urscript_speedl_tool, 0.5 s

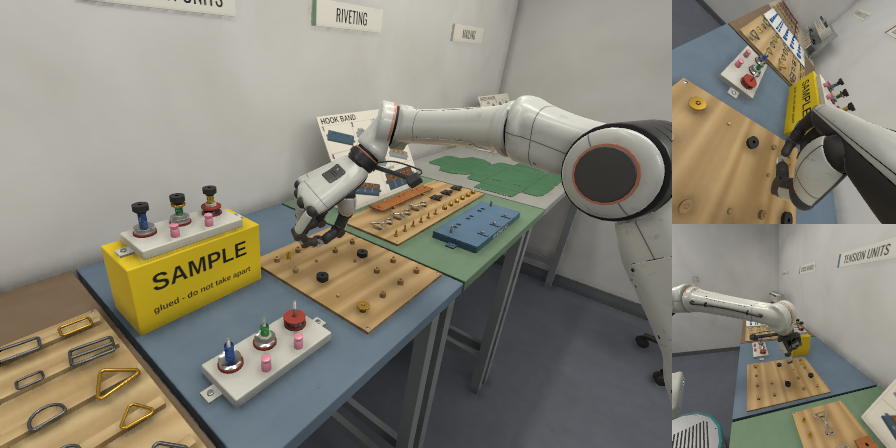R -23 382 714, -16 96 22, -84 -2 -55, 3, tips 24 48 155, 26 81 157, 10 63 92, -14 60 82, -31 59 74. Camera 441, 2 42 91, 100 -5 0

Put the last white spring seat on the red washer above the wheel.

speedl(in_tool([0.071, 0.068, -0.026, 0.06, 0.14, 0.62]), a=5)
rq_move(255)
set_thumb([0.000, 0.000, 0.000])
set_index([0.000, 0.000, 0.000])
set_middle([0.000, 0.000, 0.000])
set_ring([0.000, 0.000, 0.000])
set_little([0.000, 0.000, 0.000])
